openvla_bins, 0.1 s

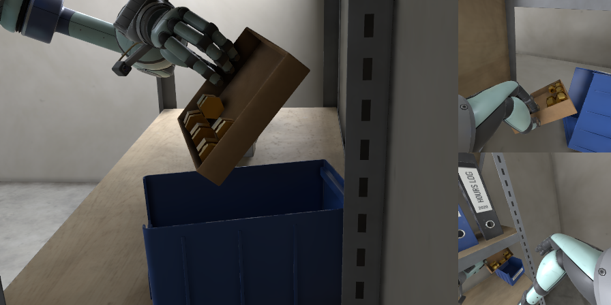R -484 -221 658, 75 52 42, 39 16 -91, 96, tips 15 -12 123, 21 106 124, 4 106 125, -13 107 122. L -13 -102 749, 77 60 -22, 12 19 97, 0, tips 13 -38 124, 24 -50 125, 3 -55 126, -13 -60 123. Camera 1335, -5 -94 -33

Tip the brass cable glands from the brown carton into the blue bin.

128 128 128 128 128 128 255 128 128 128 128 128 128 128 128 128 128 128 128 131 130 124 126 136 123 0 128 128 128 128 128 128 128 128 128 128 128 128
